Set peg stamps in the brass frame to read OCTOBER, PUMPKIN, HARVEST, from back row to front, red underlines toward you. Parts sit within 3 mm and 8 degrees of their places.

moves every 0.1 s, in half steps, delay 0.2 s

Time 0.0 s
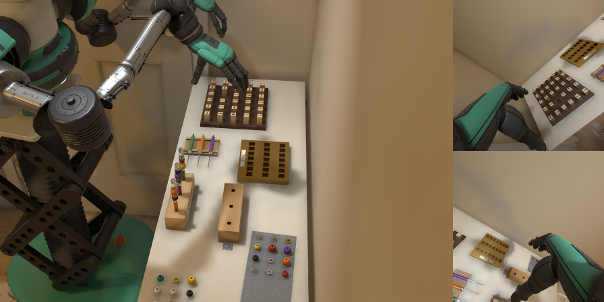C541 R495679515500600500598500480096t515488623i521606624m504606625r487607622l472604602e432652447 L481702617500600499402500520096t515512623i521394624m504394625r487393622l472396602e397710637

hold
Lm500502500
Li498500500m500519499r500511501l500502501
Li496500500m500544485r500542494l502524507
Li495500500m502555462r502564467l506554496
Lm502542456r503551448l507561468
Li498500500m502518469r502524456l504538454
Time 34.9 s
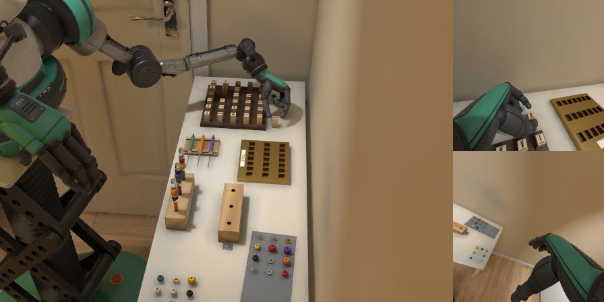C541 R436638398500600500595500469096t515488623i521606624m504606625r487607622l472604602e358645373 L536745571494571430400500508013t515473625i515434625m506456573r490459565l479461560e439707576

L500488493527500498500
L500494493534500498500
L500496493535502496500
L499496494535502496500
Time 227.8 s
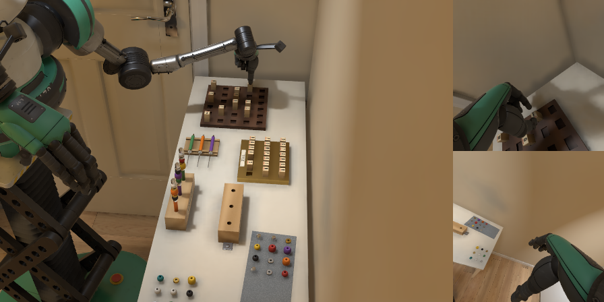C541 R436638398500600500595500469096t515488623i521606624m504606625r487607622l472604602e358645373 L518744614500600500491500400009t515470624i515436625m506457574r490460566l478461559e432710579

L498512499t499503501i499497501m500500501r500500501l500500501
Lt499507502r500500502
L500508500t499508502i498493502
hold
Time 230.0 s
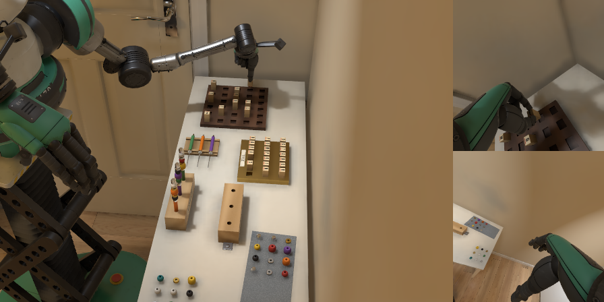C541 R436638398500600500595500469096t515488623i521606624m504606625r487607622l472604602e358645373 L518737614500600500489500401003t515465625i516440626m506456568r490460560l479460555e432709579

L497466399500532500500t502485495m500500497r500499498l500499498
L496482382500544500500
L496490382500554500500e472518492
L497496389499560502500m500499498r499499499l500499498
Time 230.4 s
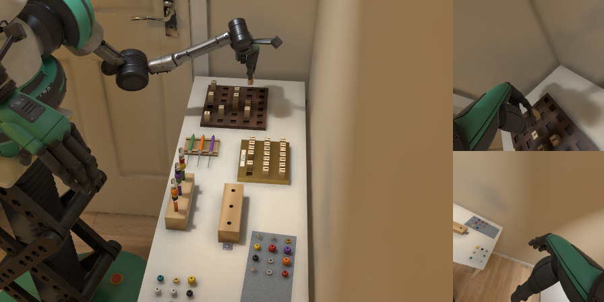C541 R436638398500600500595500469096t515488623i521606624m504606625r487607622l472604602e358645373 L518729595501600500469500405003t515465625i516440626m507456565r490459558l479460553e429712576

L498500402499562502500
L498502409500564500500
L497500415500564500500r500499499
L497500415500562500500
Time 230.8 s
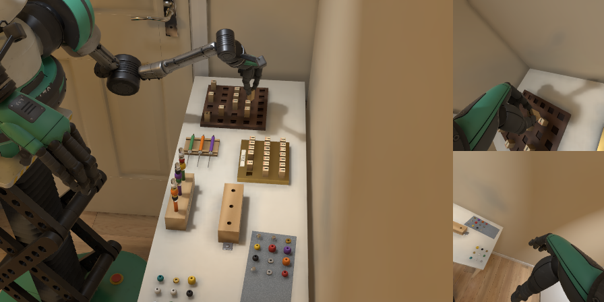C541 R436638398500600500595500469096t515488623i521606624m504606625r487607622l472604602e358645373 L517729574500600501432500427003t515465625i516440626m507455563r490458557l478459551e424715577

L498500413497562501500
L498500409497562501500
L499500400498562499500
L498504390498558499500e511496497
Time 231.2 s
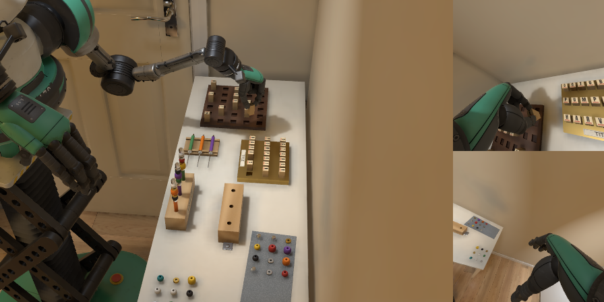C541 R436638398500600500595500469096t515488623i521606624m504606625r487607622l472604602e358645373 L516729556500600500407500463003t515465625i516440626m507455563r490458556l478459551e421715578

L496510382498552499500
L497518389500540500500
L499528407499528502500
L499532438497518501500
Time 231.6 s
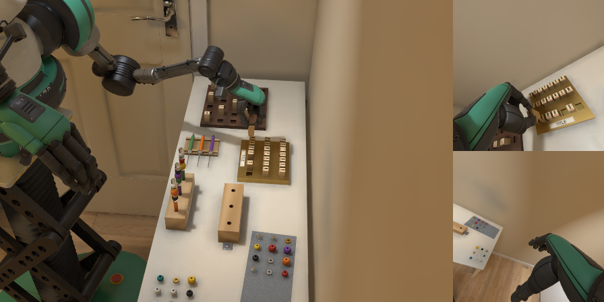C541 R436638398500600500595500469096t515488623i521606624m504606625r487607622l472604602e358645373 L516731533500600501400500499003t515465625i516440626m507455563r490458556l478459551e424715575

L500530467498510499500
L499522490
L501510498500502500500
L500502500
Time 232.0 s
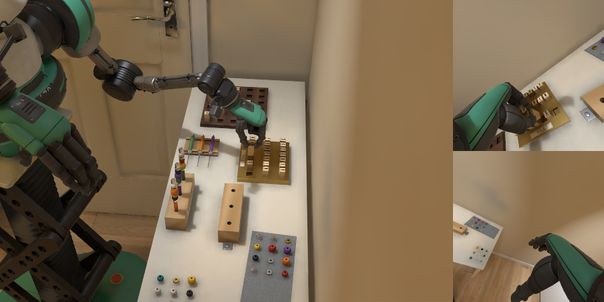C541 R436638398500600500595500469096t515488623i521606624m504606625r487607622l472604602e358645373 L516737525500600501400500508003t515465625i516440626m507455563r490458556l478459551e424716572

L500498500
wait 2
L499510502
L499520502
L499526502
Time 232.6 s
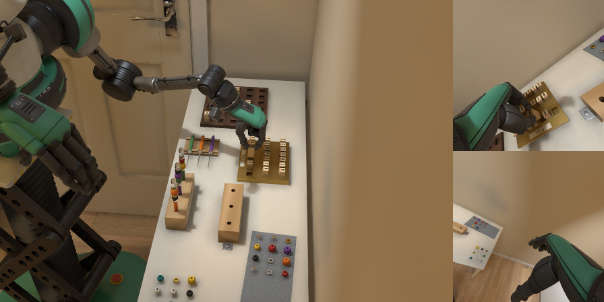C541 R436638398500600500595500469096t515488623i521606624m504606625r487607622l472604602e358645373 L515737524500600500400500509003t515465625i516440626m507455563r490458556l478459551e424716572

L500526500498498499500
L500526500
L500522500500500500500
L500516500
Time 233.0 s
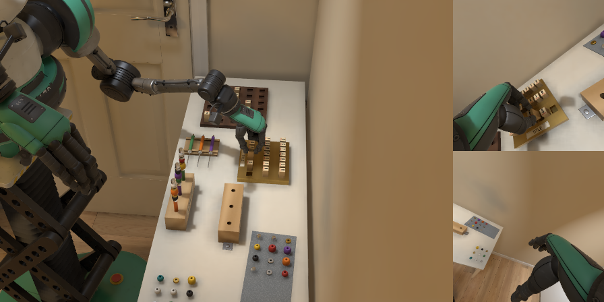C541 R436638398500600500595500469096t515488623i521606624m504606625r487607622l472604602e358645373 L515743525500600500400500508003t515465625i516440626m507455563r490458556l478459551e422717572

L500512500
L500508500
hold
hold
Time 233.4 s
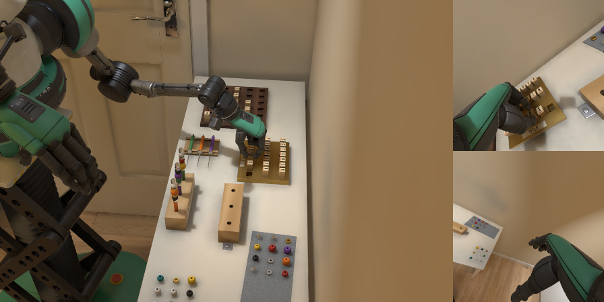C541 R436638398500600500595500469096t515488623i521606624m504606625r487607622l472604602e358645373 L515746525500600500400500508003t515465625i516440626m507455563r490458556l478459551e421717572

hold
L500502500t501493498i501508498
L500506500t501500500i500501500
L500508500t500501500i500499500
L500506500t500501500i500499500
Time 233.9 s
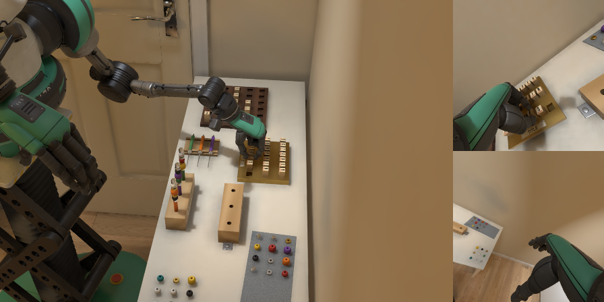C541 R436638398500600500595500469096t515488623i521606624m504606625r487607622l472604602e358645373 L515746525500600500400500508004t515466625i516439626m507455563r490458556l478459551e421718572

Lt500502500i500498500
Lt500502500i500497500
Lt500505499i500496499m500502503r500500503l500500502
L500496500i500498499m500501503r500501504l500501503
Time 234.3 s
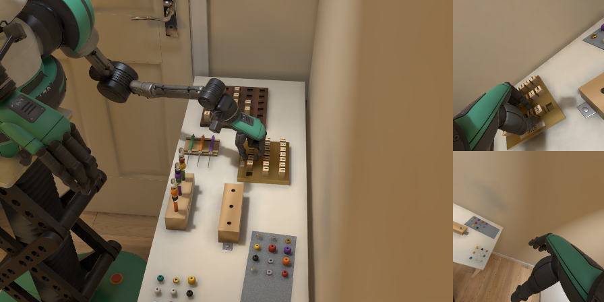C541 R436638398500600500595500469096t515488623i521606624m504606625r487607622l472604602e358645373 L515747525500600500400500508007t515468625i516437626m507455563r490458556l478459551e421718572

L500482500t500503500m500501507r500503504l501502506
L498466503t500501500m500500506r500501505l500501503
L493452519m500500504
L483448541m500500502r500500504l500500502
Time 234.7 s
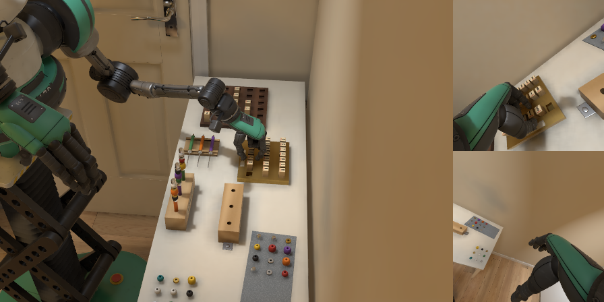C541 R436638398500600500595500469096t515488623i521606624m504606625r487607622l472604602e358645373 L515745525500600500400500508012t515472624i516434625m507457568r490460560l479460555e421717572

L471458576m500500502r500500502
L459472602r500500502
L453486619m499500502l500500502
L452492621m499500502r500500501
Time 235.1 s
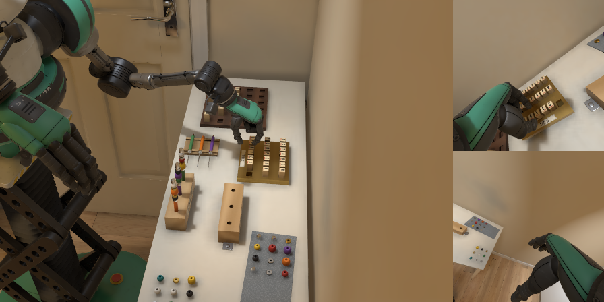C541 R436638398500600500595500469096t515488623i521606624m504606625r487607622l472604602e358645373 L511736536500600500400500508012t515472624i516434625m507457572r490460565l478460557e416715582

L452498621
L452498621502502501500l501500501
L454500622
L454500622i499500500
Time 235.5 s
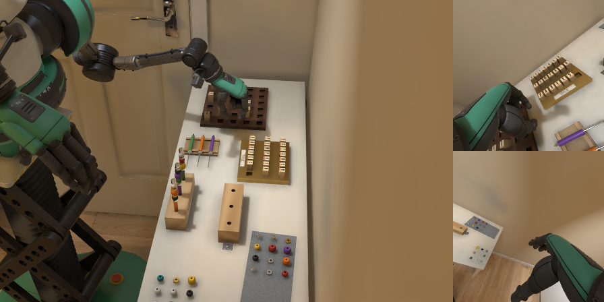C541 R436638398500600500595500469096t515488623i521606624m504606625r487607622l472604602e358645373 L501735560500600500400500508012t515472624i516434625m506457574r490460566l478460559e399711594

L454504622
L454508618
L460516600
L470524578
